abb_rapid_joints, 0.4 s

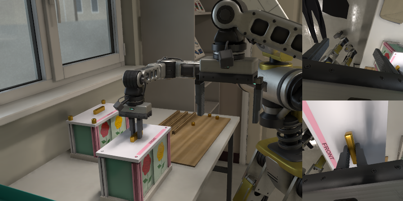R joints 92 32 -88 85 -89 93 2, 501 -141 206, 0 0 -100, 79 -62 0, 16. L joints 134 59 -102 99 -63 112 -92, 380 301 413, 0 0 -100, 71 -71 0, 110. Torso joints 397. Base. Camera 686 859 626, -23 -93 -28, -97 25 -4
T_ROB_R: MoveAbsJ [91.8,31.5,-88.1,85.0,-88.7,92.9,1.6], vmax, fine, tool0;
T_ROB_R: g_MoveTo 15.7;
T_ROB_L: MoveAbsJ [133.8,59.0,-101.6,99.1,-62.9,112.2,-91.8], vmax, fine, tool0;
T_ROB_L: g_MoveTo 110.0;
Set_torso [397.1];
Set_base [0.0,0.0,0.0];

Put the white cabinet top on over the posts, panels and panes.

T_ROB_R: MoveAbsJ [90.9,31.6,-88.5,85.2,-89.4,92.0,1.7], vmax, fine, tool0;
T_ROB_R: g_MoveTo 33.6;
